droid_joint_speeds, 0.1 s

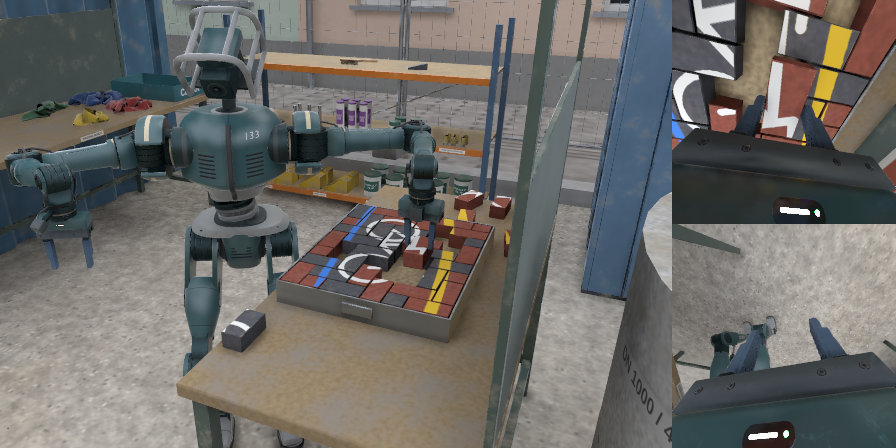R joints 82 73 -72 110 -89 101 37, 408 -360 170, -1 0 -100, 0 -100 0, 68. L joints 94 99 -93 113 -90 92 163, 316 489 131, 0 0 -100, 51 86 0, 52. Torso joints 358. Base. Camera 1668 126 811, -91 9 -41, 11 99 0

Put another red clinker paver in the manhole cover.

[0.00, -0.01, 0.00, 0.00, 0.00, 0.00, 0.00, 0.38, -0.11, -0.04, -0.11, -0.03, -0.06, -0.20, 0.01, 0.63, 0.000, 0.000, 0.000, 0.00]
